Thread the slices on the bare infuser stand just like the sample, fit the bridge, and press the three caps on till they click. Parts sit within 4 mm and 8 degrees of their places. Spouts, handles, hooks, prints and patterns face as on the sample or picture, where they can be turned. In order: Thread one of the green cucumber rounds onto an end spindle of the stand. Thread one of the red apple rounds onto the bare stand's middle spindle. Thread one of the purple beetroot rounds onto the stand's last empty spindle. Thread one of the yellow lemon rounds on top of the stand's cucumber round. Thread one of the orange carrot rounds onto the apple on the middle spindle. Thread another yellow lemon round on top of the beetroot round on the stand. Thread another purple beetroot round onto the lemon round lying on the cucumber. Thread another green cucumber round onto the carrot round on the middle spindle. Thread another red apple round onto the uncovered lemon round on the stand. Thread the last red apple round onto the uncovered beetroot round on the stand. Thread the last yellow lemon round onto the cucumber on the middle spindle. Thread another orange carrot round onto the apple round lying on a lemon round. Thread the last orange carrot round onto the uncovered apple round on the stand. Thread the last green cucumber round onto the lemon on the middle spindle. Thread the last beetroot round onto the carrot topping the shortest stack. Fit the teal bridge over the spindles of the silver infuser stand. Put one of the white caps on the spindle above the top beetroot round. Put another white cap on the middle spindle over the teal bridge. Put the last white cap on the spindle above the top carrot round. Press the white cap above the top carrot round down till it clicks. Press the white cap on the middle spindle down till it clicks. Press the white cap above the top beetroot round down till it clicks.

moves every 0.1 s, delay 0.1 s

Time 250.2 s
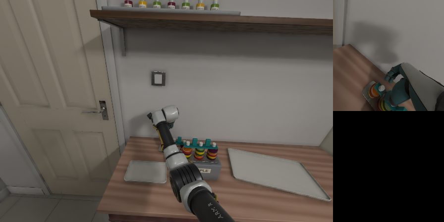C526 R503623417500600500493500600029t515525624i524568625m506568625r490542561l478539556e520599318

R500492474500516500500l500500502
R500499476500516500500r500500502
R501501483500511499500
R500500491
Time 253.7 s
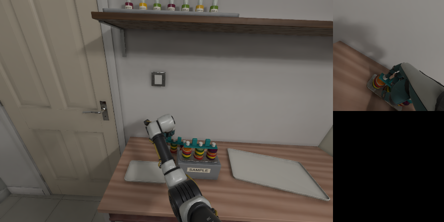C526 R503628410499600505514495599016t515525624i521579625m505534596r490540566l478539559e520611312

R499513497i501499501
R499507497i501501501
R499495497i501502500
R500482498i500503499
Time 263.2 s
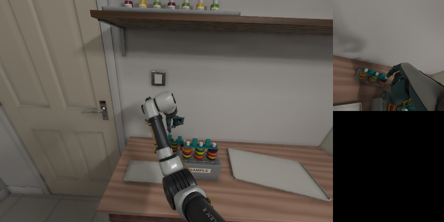C526 R512599395500600500550500586017t515526624i521580625m505534596r490540566l478539559e515602315

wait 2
Rt500491500i503497500m500515517
Rt500479500i503508500m501552529
Rt500469500i502521500m501563526
Rt500470499i500523500
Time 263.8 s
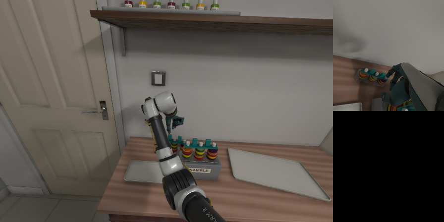C526 R512599395500600500550500586032t515518625i523580625m505550614r490540566l478539559e515602315

Rm500530501
Ri500507498m500513499
Ri500503499
hold
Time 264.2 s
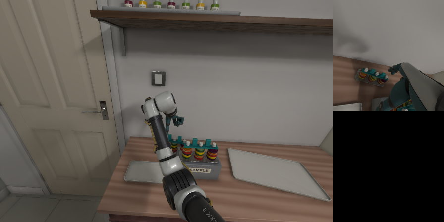C526 R512599395500600500550500586096t515489623i524603625m506605626r490540566l478539559e515602315

hold
hold
hold
hold
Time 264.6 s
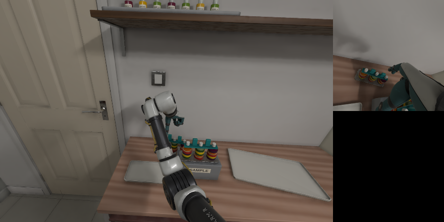C526 R512599395500600500550500586096t515488623i524606624m506606625r490540566l478539559e515602315

hold
hold
hold
hold
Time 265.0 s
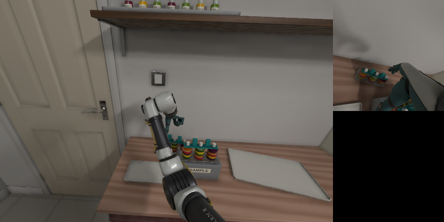C526 R512599395500600500550500586096t515488623i524606624m506606625r490540566l478539559e515602315

done
